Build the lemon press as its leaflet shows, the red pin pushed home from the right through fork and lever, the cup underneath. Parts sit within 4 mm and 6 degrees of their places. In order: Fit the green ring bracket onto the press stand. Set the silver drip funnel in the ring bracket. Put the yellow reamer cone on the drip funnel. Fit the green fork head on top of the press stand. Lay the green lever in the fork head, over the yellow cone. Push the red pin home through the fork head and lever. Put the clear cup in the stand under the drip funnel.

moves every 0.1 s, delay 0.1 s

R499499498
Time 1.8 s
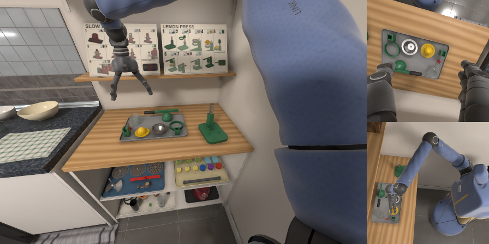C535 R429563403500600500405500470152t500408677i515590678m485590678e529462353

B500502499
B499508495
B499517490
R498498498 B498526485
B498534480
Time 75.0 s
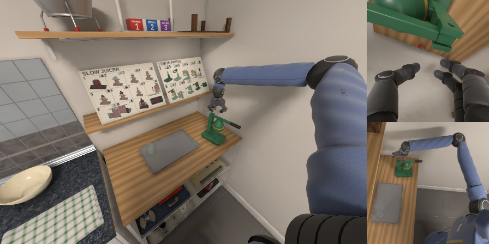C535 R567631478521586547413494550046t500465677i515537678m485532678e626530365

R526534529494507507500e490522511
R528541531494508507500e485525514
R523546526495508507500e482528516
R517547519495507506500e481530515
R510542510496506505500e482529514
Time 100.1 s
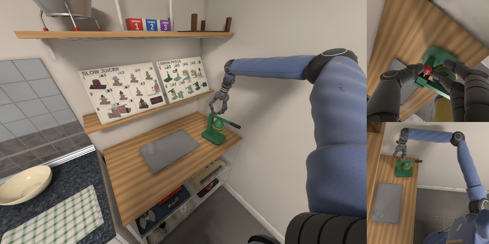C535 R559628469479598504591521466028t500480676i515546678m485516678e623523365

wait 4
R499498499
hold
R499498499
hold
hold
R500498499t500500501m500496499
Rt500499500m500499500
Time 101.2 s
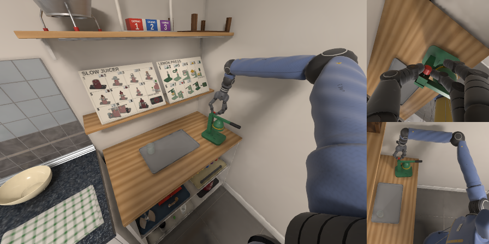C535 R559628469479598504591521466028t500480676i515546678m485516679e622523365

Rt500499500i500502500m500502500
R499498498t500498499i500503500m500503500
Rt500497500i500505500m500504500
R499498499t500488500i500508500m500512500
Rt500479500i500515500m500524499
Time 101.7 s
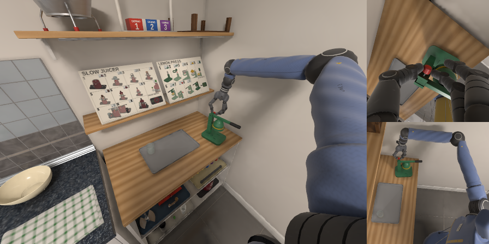C535 R559628469479598504591522466036t500477676i515550678m485520679e622523365

R499497498500501500500t500474500i500520500m500525500
R502492497499506500500i500514500m500522499
R504487497498512499500i500505499
R502486497496521499500i500497499
R498488496495529500500i500494500
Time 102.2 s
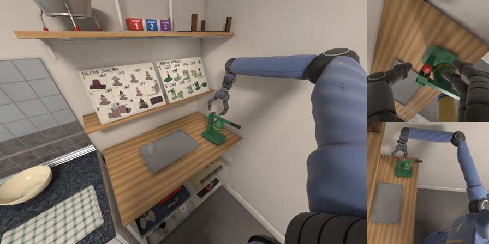C535 R560625469480598505587520454086t500450676i515567678m485549678e623523365

R495490496495533500500t500499500i500494500
R494492495495534500500i500493500e497502503
R492493495495533500500i500493500
R492493495495533500500i500493500
R492494495496533500500i500493500
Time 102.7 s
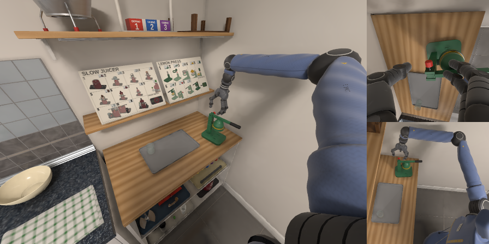C535 R558621467483598507546514412083t500449676i515558678m485550678e624524364

R492495496496533500500i500493500
R492496495496533500500e493495503
R491497495496533501500e492492503
R491498495497533501500
R493502495497533501500
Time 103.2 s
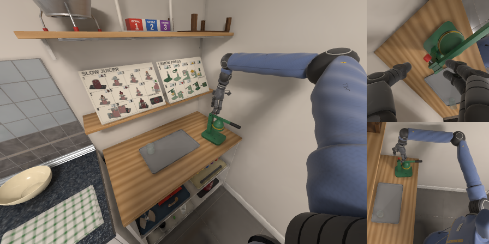C535 R554620466487599509487507401079t500449676i515551678m485550678e623523365

R495505496497533501500e497508504
R496507497498534501500e495500503
R496507498498534502500e495499503
R498507498498532502500
R499511498499524501500
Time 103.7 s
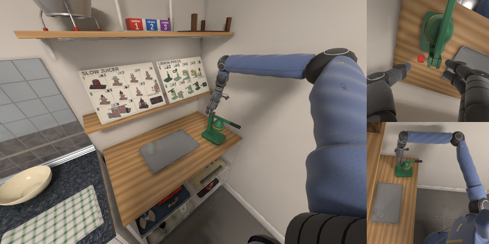C535 R552624465490599511433502426079t500449676i515551678m485550678e622524366

R499513498499516501500
R496508495
R493502492500502500500
R492497491
R493497492
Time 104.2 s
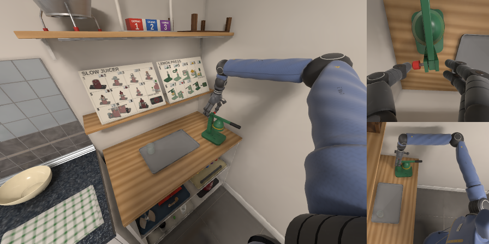C535 R550629463492599512419500441079t500449676i515550678m485550678e622527366

R495498494
R496498496
hold
hold
R499498498
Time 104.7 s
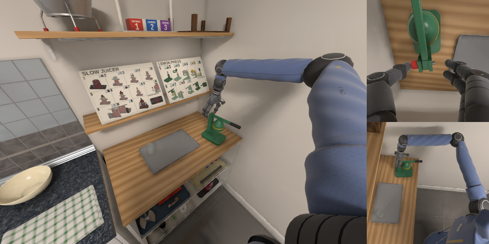C535 R549628462492599512420500441079t500449676i515550678m485550678e623527366

hold
hold
R498498497
R497498497
hold
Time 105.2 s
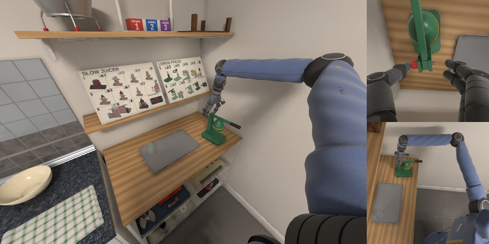C535 R548628461492599512420500441080t500448676i515550678m485550678e623527366

hold
R499499498
Rt500501500
hold
R499498498
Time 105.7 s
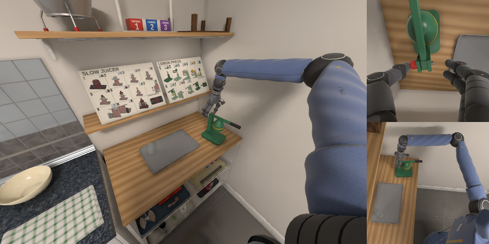C535 R548628461492599512420500440080t500448676i515550678m485550678e623527366

Rt500499500i500502500m500502500
R500498499
R501498500t500498500m500502500
R501498501
R500494500t500499500
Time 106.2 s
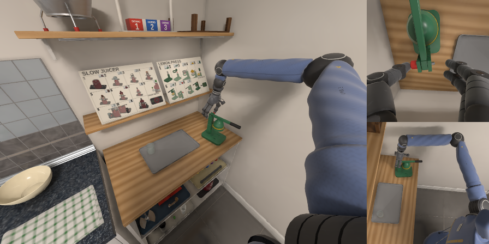C535 R549628461492599512420500440083t500446676i515552678m485552678e623527366

R499487499
R494479495501500501500
R485473490e500490497
R473479482503499503500e502493497
R458493475505498505500e506503497
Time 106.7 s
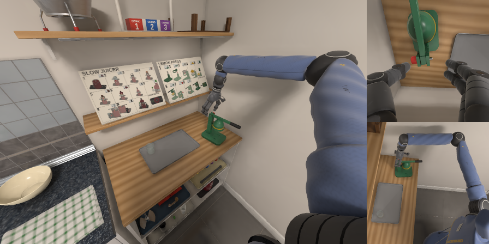C535 R545620459490599513420500440084t500446676i515552678m485552678e624523364

R451509470506498506500e510513497
R447516469507498508500e508517499
R446519469508497509500e510519498
R447519468509497509500e509521499
R446519467509497510500e506522501
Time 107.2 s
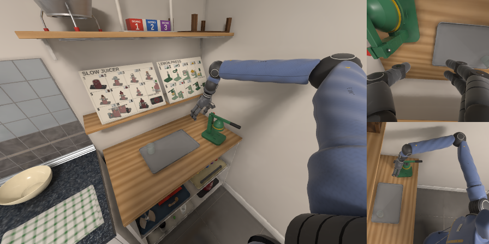C535 R519626445478594525422498437084t500446676i515552678m485552678e627529364

R446520467509497510500e503523503
R446520467510497510500e501523504
R446520467510497510500e497523506
R446520468510497510500e494525508
R446520468510497510500e489528511
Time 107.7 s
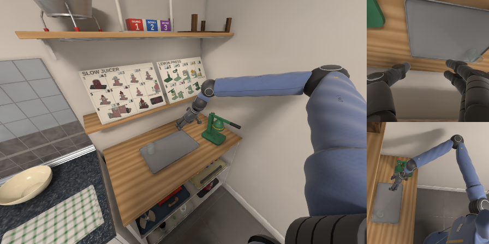C535 R491636429463584538426497433084t500446676i515552678m485552678e624539368

R447520468510497509500e486527512
R447521468510497509500e482531514
R447521468510497509500e479534515
R447521468510497509500e476535515
R450521470509498508500e474536515
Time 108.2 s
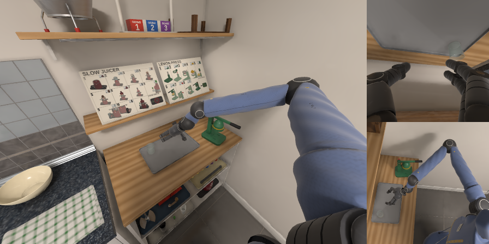C535 R464647413449570550429498430084t500446676i515552678m485552678e612553376

R455519473508498507500e475537511
R462520477507498505500e478536509
R471521482506499504500e482536505
R479520487504499503500e489530503
R488518492503499502500e495523500
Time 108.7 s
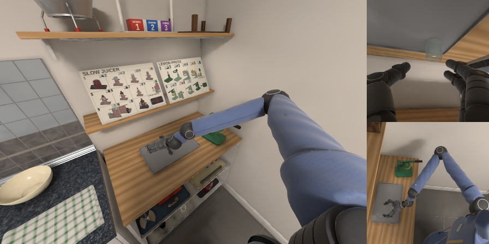C535 R444657402442559556431500428084t500446676i515552678m485552678e599569382

R495512496e500513499
hold
R499500499500500501500
hold
hold
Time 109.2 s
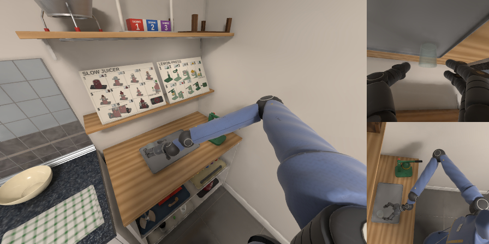C535 R442662401441557557431500428084t500446676i515552678m485552678e599572381

hold
R494506503t500504500i500496500m500496500
R489513508t500505500i500495500m500495500
R487517511t500505500i500495500m500495500
R488516511500499499500t500505500i500495500m500495500
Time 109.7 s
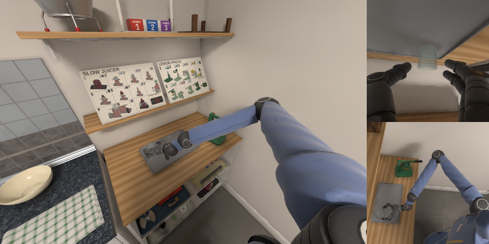C535 R439666404441557556431500428076t500450676i515548678m485548678e595575382

R489511508t500505500i500495500m500495500e489505503
R492505506500500500500t500505500i500495500m500495500e493503502
R496502503t500505500i500495500m500495500e497501501
R498500501t500505500i500495500m500495500
R498500499t500505500i500495500m500495500
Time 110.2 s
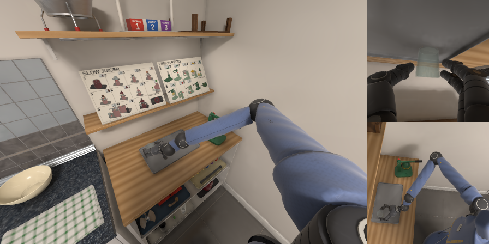C535 R435670407440558556431500427062t500457677i515542678m485541678e591577383

Rt500505500i500495500m500495500
Rt500505500i500495500m500495500
Rt500505500i500495500m500495500
Rt500499500i500495500m500501500
Rt500501500i500499500m500499500
R499498499t500506499i500497499m500496499
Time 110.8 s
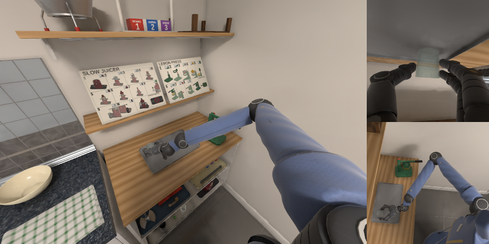C535 R435670407440558556431500427054t500460677i515535678m485538678e591577383

R500491499t500511498i500495499m500492499
R502482499t500514497i500491498m500490498
R509473500500501500500
R520469501500502500500i500490498m500489498e522479495
R538475502499504499500e535478490
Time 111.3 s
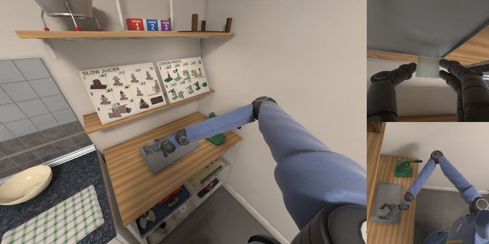C535 R440661408441558557430500428051t500463677i515535678m485537678e596571382

R552484503499505499500e546485482
R561493504498507499500e553492477
R563498504498508499500e552495474
R563501504499508498500e550496472
R563502504499508498500e550497469
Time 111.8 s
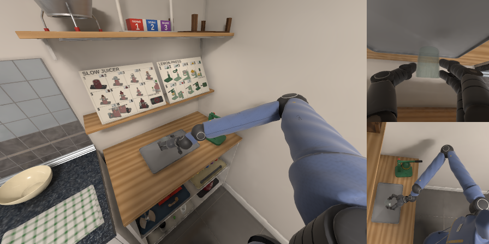C535 R470658411449560562422499437051t500463677i515535678m485537678e621566371

R563501504499509499500e549498466
R563501504499509499500e550499464
R563501504500509499500e547498462
R563501504500509499500e546498460
R563501503500509499500e544498458
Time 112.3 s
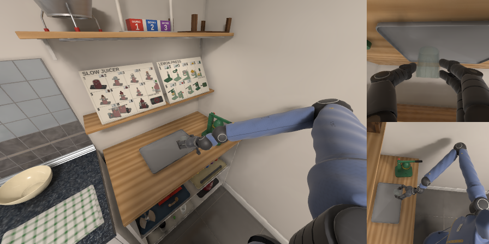C535 R503659414460562568414500450051t500463677i515535678m485537678e646564352

R564501504500510500500e542497456
R563501504500510500500
R563500504501509500500
R563500504501509500500
R563501504501509500500
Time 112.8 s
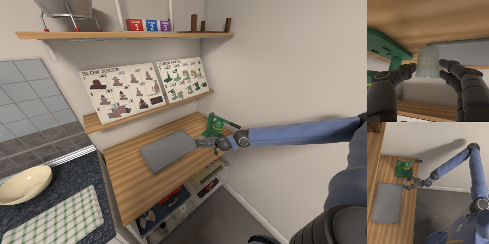C535 R537660417472561574406500465051t500463677i515535678m485537678e666564328

R563501504501508500500
R561501504502508500500
R555501507502507500500
R548502511502506500500
R537503516501505500500
